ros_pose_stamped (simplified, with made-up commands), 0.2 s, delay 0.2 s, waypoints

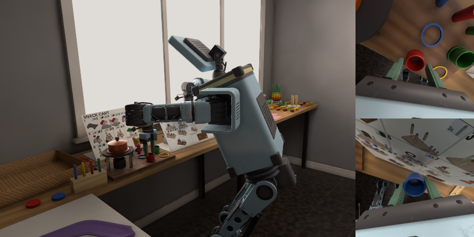R 391 -327 186, -1 0 -100, 19 -98 0, 49. L 485 70 74, -1 0 -100, -6 -100 1, 58. Base. Camera -229 1309 584, 39 -90 -22, -92 -39 -4
right_pose: {position: {x: 0.3912, y: -0.3268, z: 0.1860}, orientation: {x: -0.996, y: -0.094, z: 0.003, w: 0.000}}
right_gripper: {position: 0.0492}
left_pose: {position: {x: 0.4848, y: 0.0699, z: 0.0736}, orientation: {x: 0.999, y: -0.032, z: -0.005, w: 0.003}}
left_gripper: {position: 0.0581}
base: {forward: 0.0000, left: 0.0000, turn_left: 0.000}

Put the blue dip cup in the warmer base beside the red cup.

right_pose: {position: {x: 0.4278, y: -0.2456, z: 0.1663}, orientation: {x: -0.996, y: -0.093, z: 0.003, w: 0.000}}
right_gripper: {position: 0.0461}
left_pose: {position: {x: 0.4927, y: 0.1305, z: 0.1370}, orientation: {x: 0.999, y: -0.032, z: -0.006, w: 0.002}}
base: {forward: 0.0001, left: -0.0003, turn_left: 0.000}
